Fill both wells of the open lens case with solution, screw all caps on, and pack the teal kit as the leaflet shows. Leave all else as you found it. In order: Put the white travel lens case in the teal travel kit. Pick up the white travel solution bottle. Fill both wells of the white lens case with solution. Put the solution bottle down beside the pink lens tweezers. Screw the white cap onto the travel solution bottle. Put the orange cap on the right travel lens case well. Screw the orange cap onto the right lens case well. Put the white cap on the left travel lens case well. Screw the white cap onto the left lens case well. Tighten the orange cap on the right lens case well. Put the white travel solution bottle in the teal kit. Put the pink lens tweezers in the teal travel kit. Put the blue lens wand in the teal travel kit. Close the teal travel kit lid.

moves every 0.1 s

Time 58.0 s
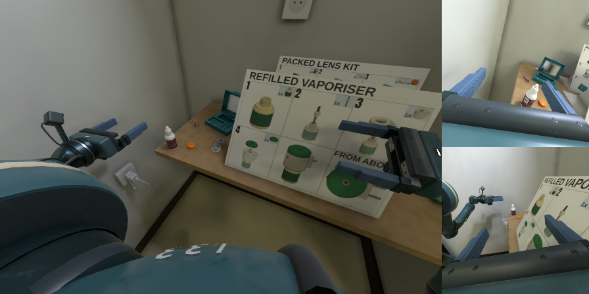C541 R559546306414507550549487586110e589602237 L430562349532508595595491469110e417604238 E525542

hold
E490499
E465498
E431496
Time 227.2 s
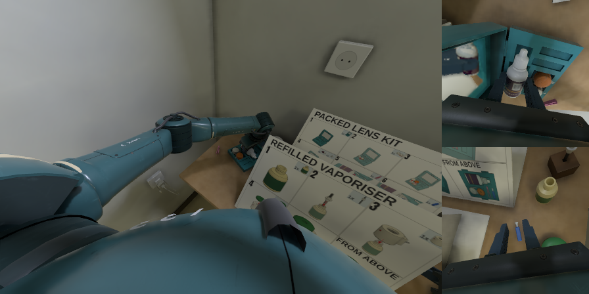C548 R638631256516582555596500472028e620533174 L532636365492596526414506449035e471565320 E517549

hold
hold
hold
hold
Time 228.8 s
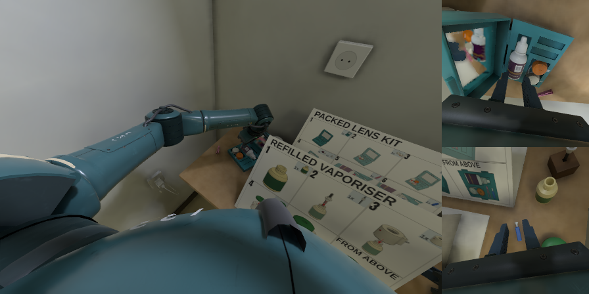C548 R638631256516582555596500472028e620533174 L529626366494596528417511445028e464562323 E517549

L458478507507487491500
L450485508507486490500
L449495508507486490500
L452511508507486489500
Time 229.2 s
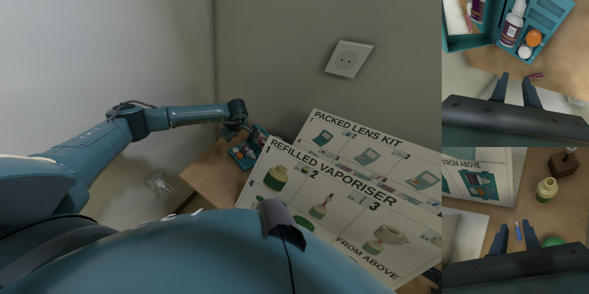C548 R638631256516582555596500472028e620533174 L510620369500592538432528433028e439561325 E517549

L459524507506487489500
L474530505505490491500
L488528503504489491500
L497518501501476486500
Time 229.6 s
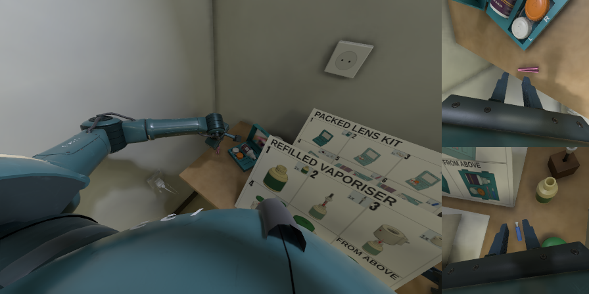C548 R638631256516582555596500472028e620533174 L498631372506589546450543425028e426567320 E517549

L499506500498462479500
L500500500496455475500
L500500500496453475500
L501500500496452475500
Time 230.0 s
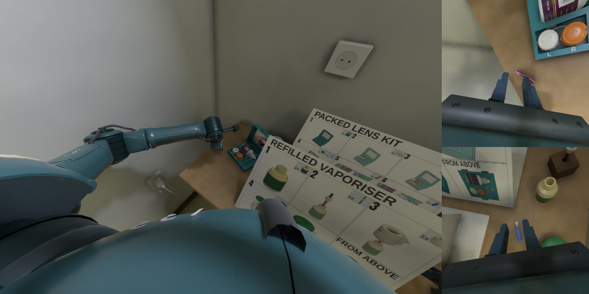C548 R638631256516582555596500472028e620533174 L498632372507588546507546411028e426574316 E517549

L501500500496452475500e505521487
L499500501497453475500
L500500500497453475500
L500500500497453474500
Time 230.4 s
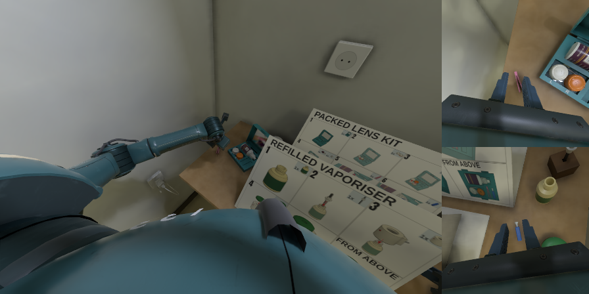C548 R638632256516582555596500472028e620533174 L498632372506588546582522447028e428583311 E517549

L500500500497456476500e506514490
L499500500498472485500
hold
hold
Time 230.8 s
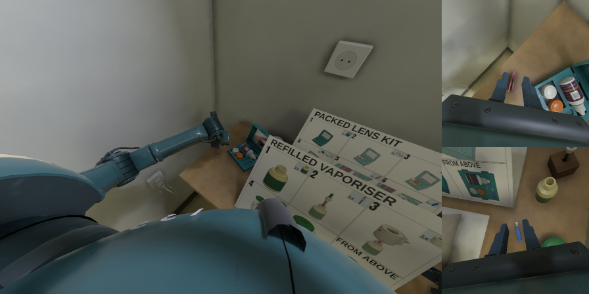C548 R638632256516582555596500472028e620533174 L498632371507588546599500486028e430587308 E517549

L500500500500500500500
hold
L500501500
L500510501
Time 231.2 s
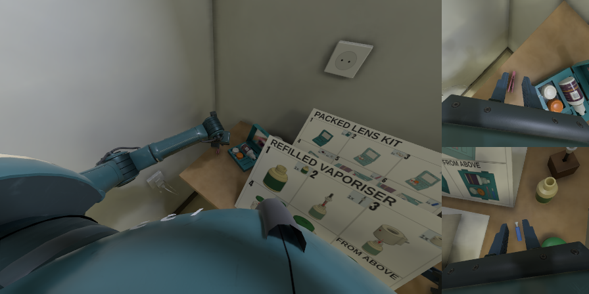C548 R638632256516582555596500472028e620533174 L498632372507588546599500486028e430587307 E517549

L499519501
L499519500
L500513500
L500508500
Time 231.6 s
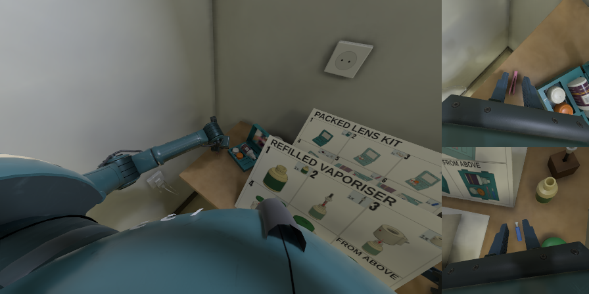C548 R638632256516582555596500472028e620533174 L497639372507588546599500486028e430589306 E517549

L500507500
L500505500
L500503500
hold
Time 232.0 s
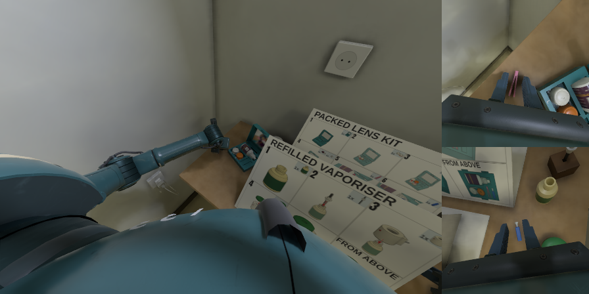C548 R638632256516582555596500472028e620533174 L497641372507588546599500486028e431589306 E517549

hold
L500500500500500500479
hold
hold
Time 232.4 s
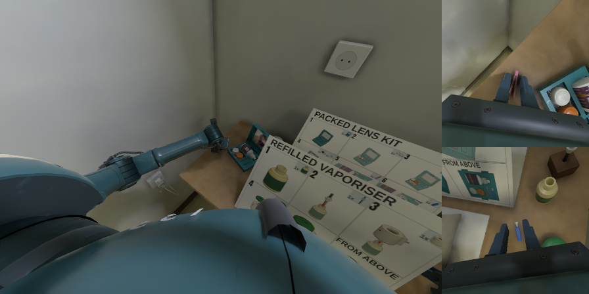C548 R638632256516582555596500472028e620533174 L497642372507588546599500486019e431589306 E517549

hold
hold
hold
L500500500500500500497
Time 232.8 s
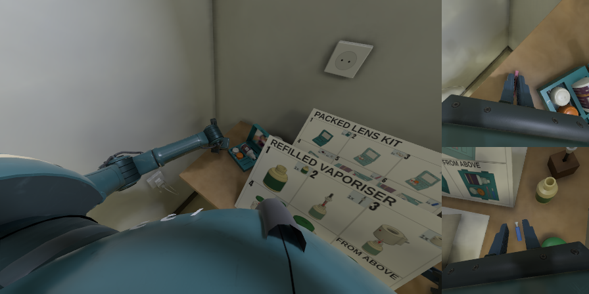C548 R638632256516582555596500472028e620533174 L497642372507588546599500486007e431589306 E517549

hold
hold
hold
hold
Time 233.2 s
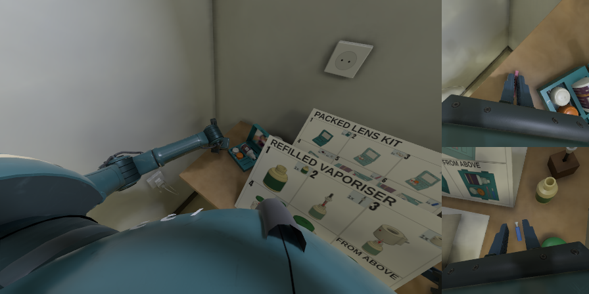C548 R638632256516582555596500472028e620533174 L497642372507588546599500486007e431589306 E517549

L500493500
L501486499500501500500
L503481499499505500500
L507481497497509500500
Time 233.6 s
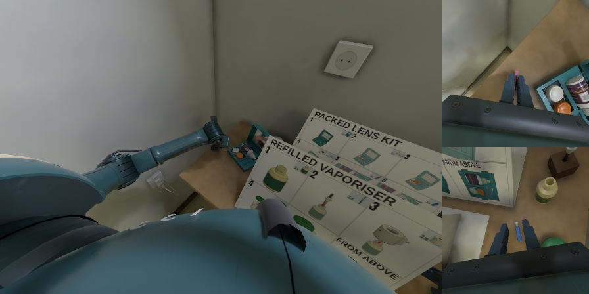C548 R638632256516582555596500472028e620533174 L498637371508589546599500483007e430588307 E517549

L516480493497513500500
L526481488497517499500
L531485485498520499500
L531491483498520499500
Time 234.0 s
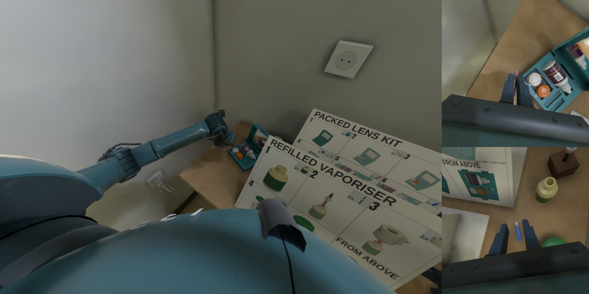C548 R638632256516582555596500472028e620533174 L507629367519590539592498460007e431585310 E517549

L530494482499520499500
L529495482501520499500
L527496482502520499500
L526497482502519500500
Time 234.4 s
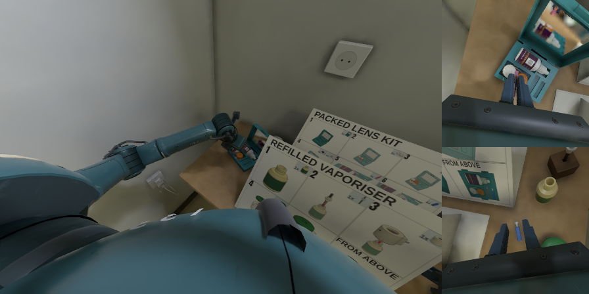C548 R638632256516582555596500472028e620533174 L520627360531589532576497435007e434584311 E517549

L525501481502519500500
L523504483502519500500
L515507487502516500500
L509509493502512500500
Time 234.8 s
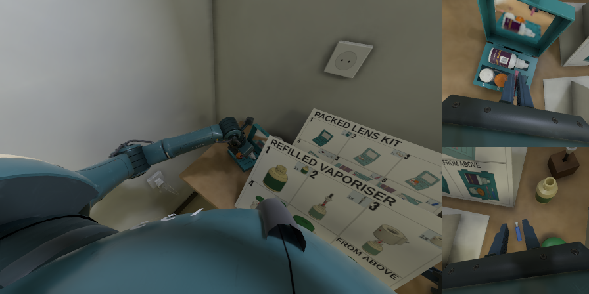C548 R638632256516582555596500472028e620533174 L529628353538589526557499418007e438584312 E517549

L503507497501507500500
L501503499
hold
hold
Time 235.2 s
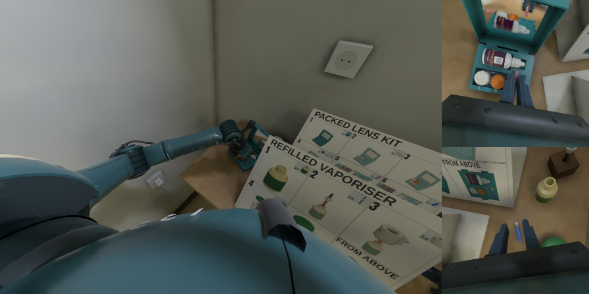C548 R638632256516582555596500472028e620533174 L530630352540588524551500414007e438584312 E517549

L500507500499499499500
L501514500498499499500
L501515500498499500500
L500511500
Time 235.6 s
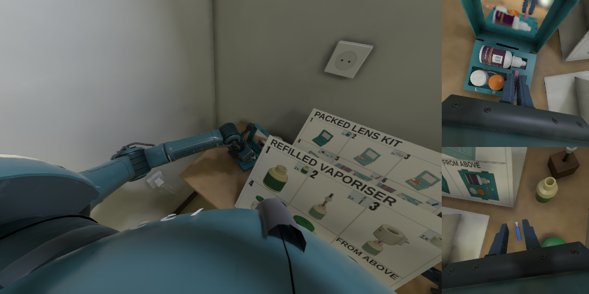C548 R638632256516582555596500472028e620533174 L530634352540589523552498415007e438586311 E517549

L500507500
L500505500
L500503500
L500502500
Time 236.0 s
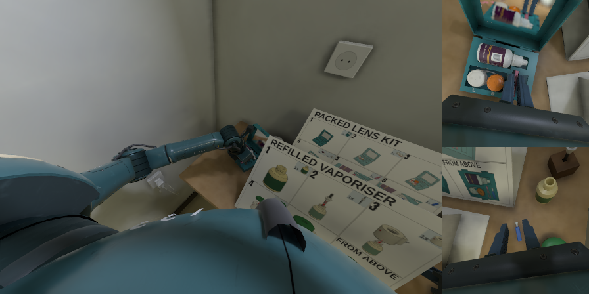C548 R638632256516582555596500472028e620533174 L530637352540589523552498415007e439586310 E517549

L500501500
hold
hold
L500500500500500500507
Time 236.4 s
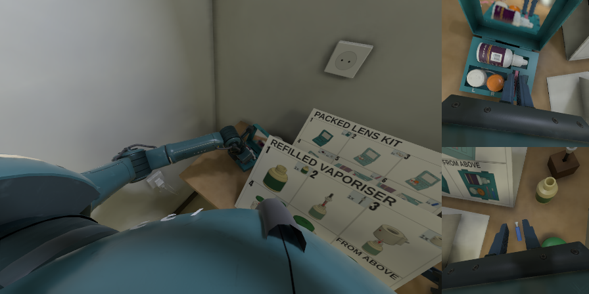C548 R638632256516582555596500472028e620533174 L530637352540589523552498415007e439586310 E517549

hold
hold
hold
hold
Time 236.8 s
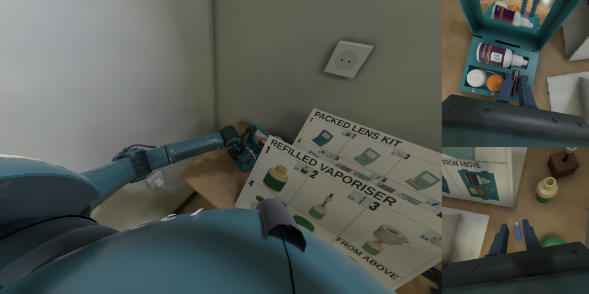C548 R638632256516582555596500472028e620533174 L530637352540589523552498415014e439586310 E517549

hold
hold
hold
hold
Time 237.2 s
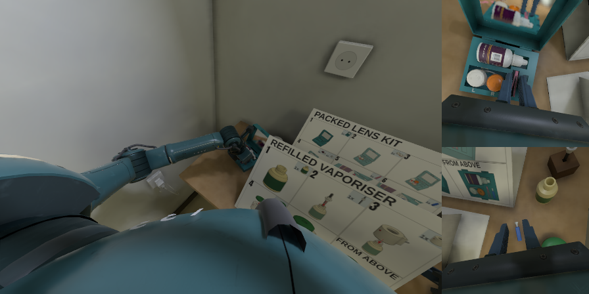C548 R638632256516582555596500472028e620533174 L530637352540589523552498415014e439586310 E517549

R500502500 L499498500
R500510499 L499488500
R499518499500499500500 L499477501500500500486
R499518499 L498472506501499500500
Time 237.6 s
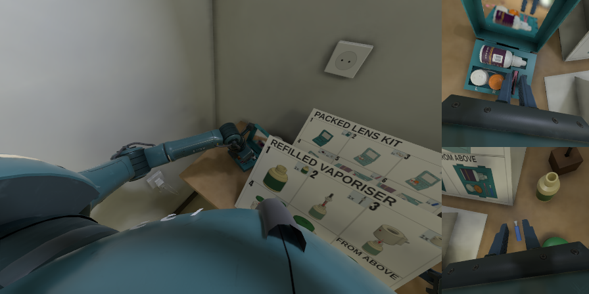C548 R638635256515582555596500473028e621536175 L530632352540589523552498415014e438585311 E517549

R500513499 L494473512501498500500
R500508500 L487472525500497499500
R500506500 L481472536500497499500
R500505500 L476473543501497500500
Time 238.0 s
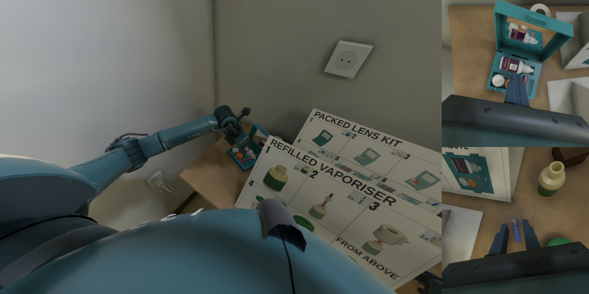C548 R638640256515582555596500473028e622539176 L526621360540588525555498417000e436579315 E517549

L476476545501497500500
L475479547501496500500
R500501500 L475481547501496499500
L475482547501497499500
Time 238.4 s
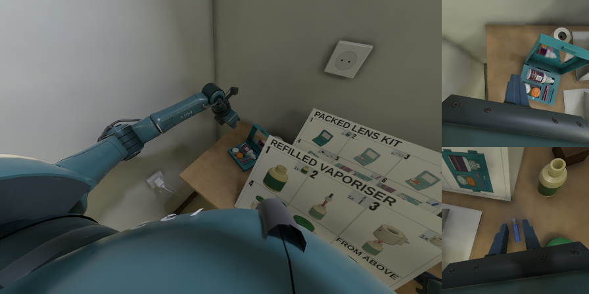C548 R638641255515582555596500473028e622539176 L514611381539588528560499420000e434572320 E517549

R500500500500500500479 L475483546502497499500
L480486539502497500500
L485490529501497500500
L492495515
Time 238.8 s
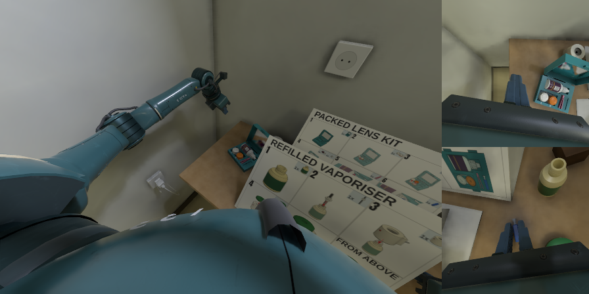C548 R638641255515582555596500473010e622539176 L506605398539587531563500422000e437565323 E517549

L497499505
hold
R500500500500500500497 L500500500
L500500500
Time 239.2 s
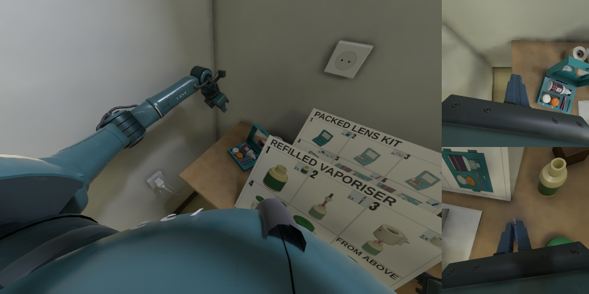C548 R638641255515582555596500473009e622539176 L505604399539587532563500423000e437565323 E517549

hold
hold
hold
R500493500
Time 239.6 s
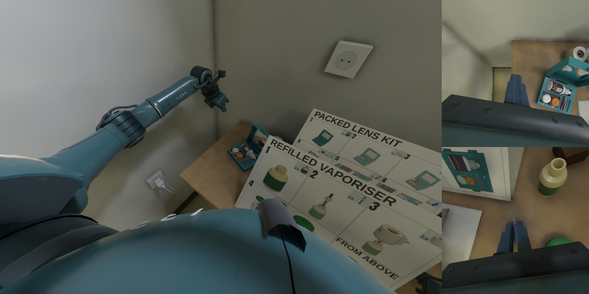C548 R638641255515582555596500473009e622539176 L505604399539587532563500423000e437565323 E517549

R500485500500501500500
R502477500501503500500
R506471502502506500500
R512468504504511500500e487497483
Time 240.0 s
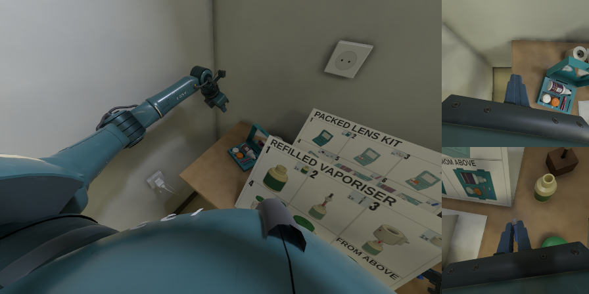C548 R639632256518581555595501469009e620533173 L505604399539587532563500423000e437565323 E517549

R516469506506516499500e484508479
R518472508507518499500e484514481
R518476507506518499500e487518486
R519479507506518499500
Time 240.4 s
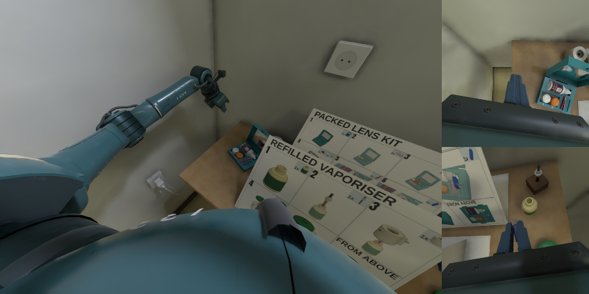C548 R647620258532576556584503447009e614538166 L505604399539587532563500423000e437565323 E517549

R519480507506519498500
R519480507505519498500
R518480508505518498500e500519504
R519479508504518498500e503518507
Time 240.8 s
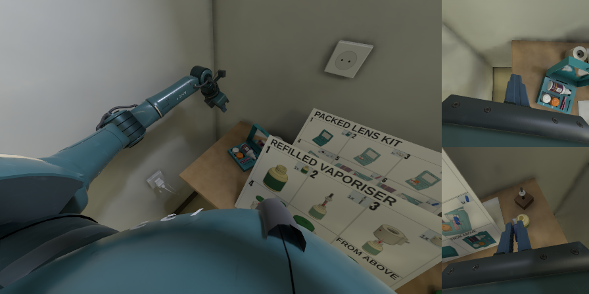C548 R654611262549571551567506426009e612546165 L505604399539587532563500423000e437565323 E517549

R519478508504519497500
R518476509503519497500
R517472510502519498500
R515464513499518499500e524488527
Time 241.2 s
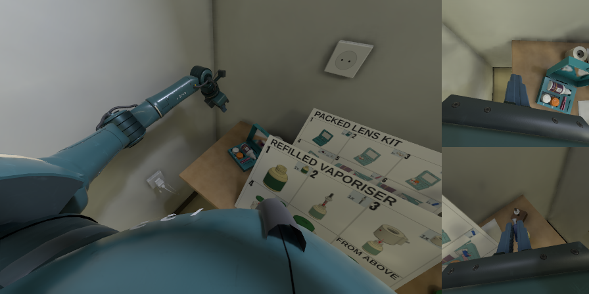C548 R661602265563567540547508412009e617550172 L505604399539587532563500423000e437565323 E517549

R512456516497515501500
R504452518494508504500
R496450519492502506500
R487451519490495508500
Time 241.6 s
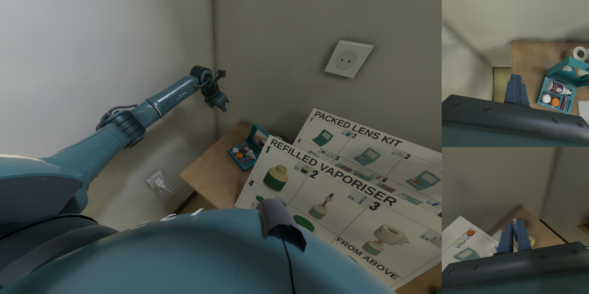C548 R665583272566571525531504405009e626543185 L505604399539587532563500423000e437565323 E517549

R481454520490490510500
R476460521491487510500
R472465521493485509500
R467471522495483508500
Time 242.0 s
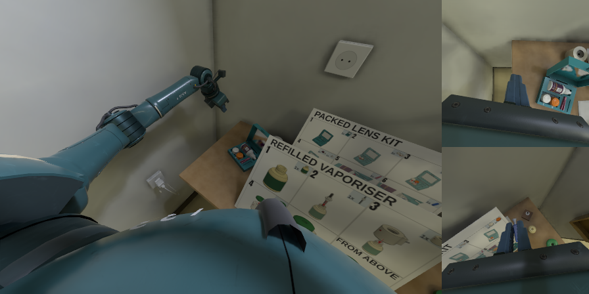C548 R656565281552582523545497411009e631536196 L505604399539587532563500423000e437565323 E517549

R465477523496483507500
R477487515498490504500
R492496506
R500500500500500500500
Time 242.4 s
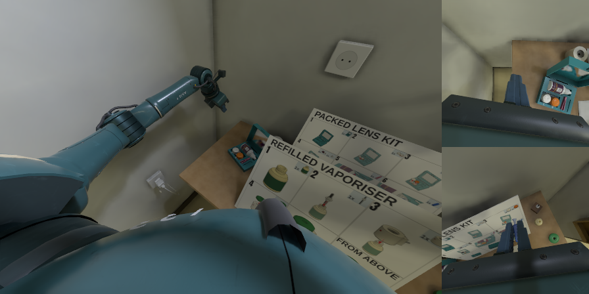C548 R645557288540587528561497421009e633532202 L505604399539587532563500423000e437565323 E517549

hold
R496500502500499500500
R479497513501493502500
R460495524502488503500
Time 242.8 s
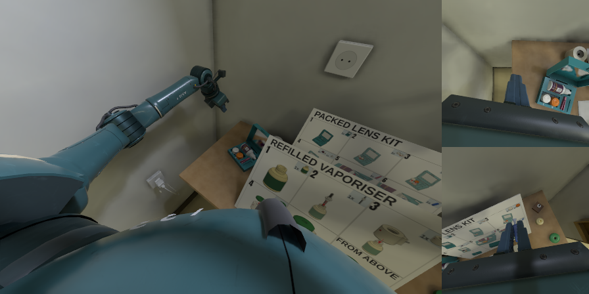C548 R642556290538587530564498423009e633532204 L505604399539587532563500423000e437565324 E517549

R450498530504487503500e502486519
R448503530505488503500e501484521
R448506529505491503500
R448508529505493502500
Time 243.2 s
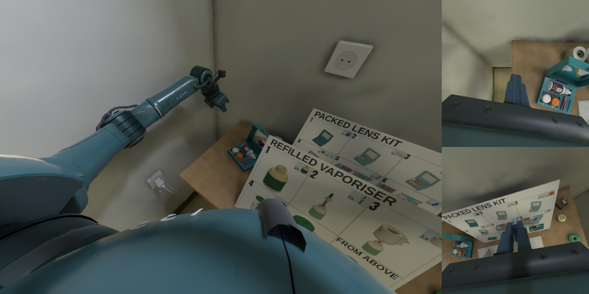C548 R620557303529586541576505435009e634525213 L505604399539587532563500423000e437565324 E517549

R449508529505495501500
R450506528504497501500
R450504527501499500500e490477549
R450501527499501499500e483474556
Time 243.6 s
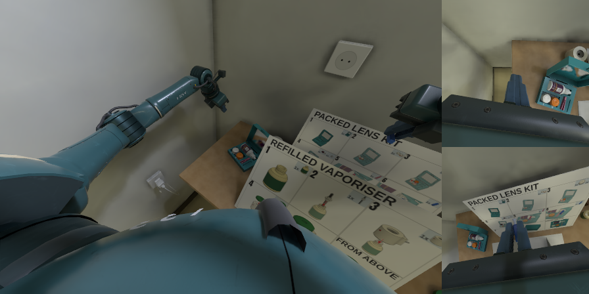C548 R601559314526585546579509439009e631518232 L505604399538587532563500423000e437565323 E517549

R451498527497503498500e474473561
R452497527495505497500
R452496527494508497500
R452497527494510498500
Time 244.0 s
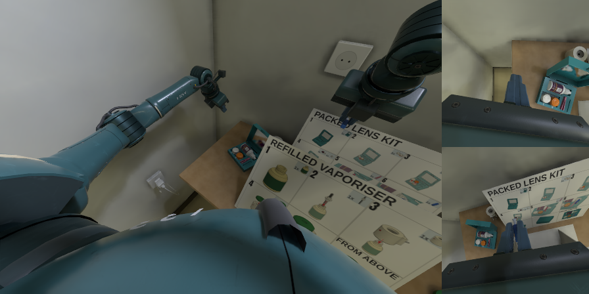C548 R578558327533586538574501433009e618507258 L505604399538587532563500423000e437565323 E517549

R453500528495511498500
R454505529496513498500e446494548
R455511530499514499500e445500542
R457517530502515499500e445507537
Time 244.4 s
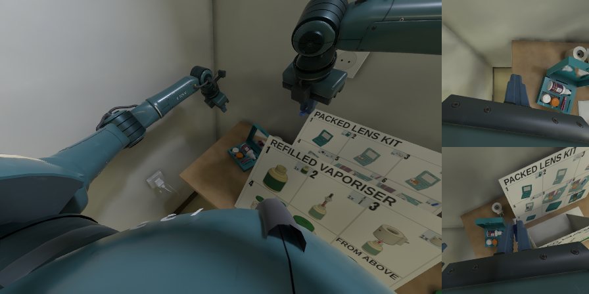C548 R561559338541587527562495422009e595505279 L505604399538587532563500423000e437565323 E517549

R460523529505515499500
R462528529508514498500
R465534527509513498500
R467538525510512498500
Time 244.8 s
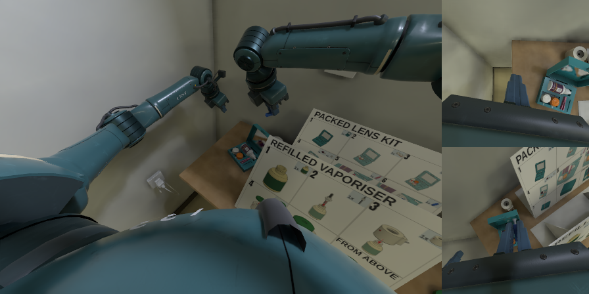C548 R542572351549584524541502409009e572513292 L505605399538587532563500423000e437565323 E517549

R471543521510510498500
R475547516509507498500
R482552508506502498500e473530505
R488554499503497499500
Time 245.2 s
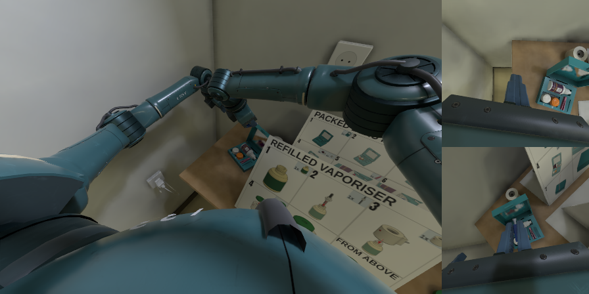C548 R532588357554580527531511405009e556527296 L505605399538587532563500423000e437565323 E517549

R497554489498492499500
R503554482494488499500
R507553479493487500500
R507552480493488500500
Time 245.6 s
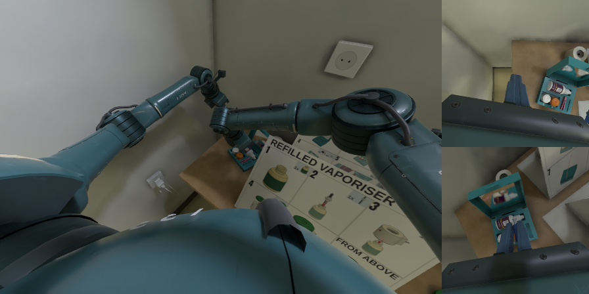C548 R531614351551580530544505411009e559537296 L505604399539587532563500423000e437565323 E517549

R505544486495492500500e510526497
R503533492497495500500e503524498
R501518497
hold
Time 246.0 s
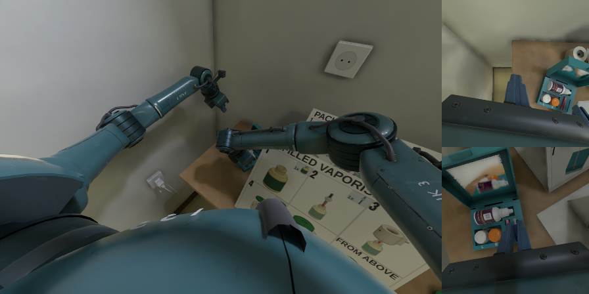C548 R533629347549582530552500415009e561547295 L505605399539587532563500423000e437565323 E517549

R500500500
hold
R500501500
R501508501499500500500
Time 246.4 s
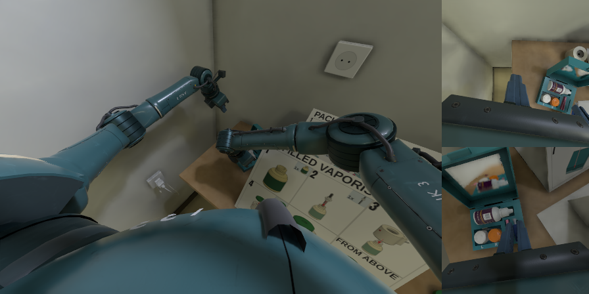C548 R533629347549582530552501415009e561547295 L505605399539587532563500423000e437565323 E517549

R501515501e495515499
R501515501499501499500e498518496
R500510501e500514496
R500506500500500500500
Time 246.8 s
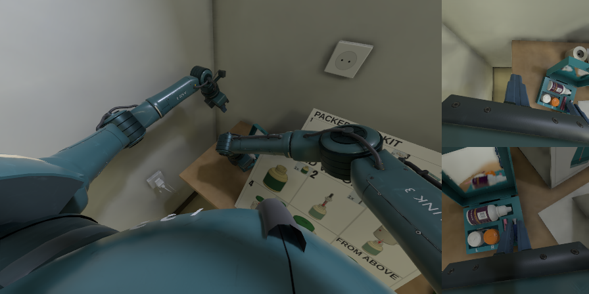C548 R533634347550582529551499414009e560553294 L505604399539587532563500423000e437565323 E517549

R500505500
R500504500
R500503500
hold
